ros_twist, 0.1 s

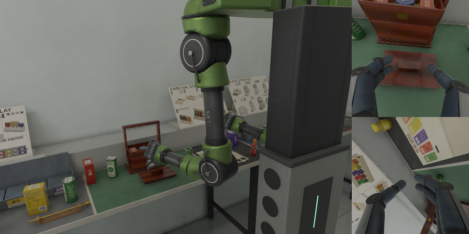R 609 -128 166, 70 9 -71, -67 41 -61, 18, tips 0 -18 146, 12 17 147, -12 17 147. L 521 247 79, 73 0 -68, 0 -100 -1, 73, tips 0 46 145, 12 -44 147, -12 -44 146. Base. Camera -577 626 664, 88 -39 -27, -42 -91 -4

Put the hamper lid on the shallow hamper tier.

right_twist: {linear: {x: 0.000, y: 0.000, z: 0.000}, angular: {x: 0.02, y: 0.01, z: -0.07}}
right_gripper: {position: 0.018}
right_thumb: {thumb_x: 0.000, thumb_y: 0.000, thumb_z: 0.000}
right_index: {index_x: 0.000, index_y: 0.000, index_z: 0.000}
right_middle: {middle_x: 0.000, middle_y: 0.000, middle_z: 0.000}
left_twist: {linear: {x: 0.000, y: 0.000, z: 0.000}, angular: {x: 0.00, y: 0.00, z: 0.00}}
left_gripper: {position: 0.073}
left_thumb: {thumb_x: 0.000, thumb_y: 0.000, thumb_z: 0.000}
left_index: {index_x: 0.000, index_y: 0.000, index_z: 0.000}
left_middle: {middle_x: 0.000, middle_y: 0.000, middle_z: 0.000}
cmd_vel: {linear: {x: 0.000, y: 0.000}, angular: {z: 0.00}}
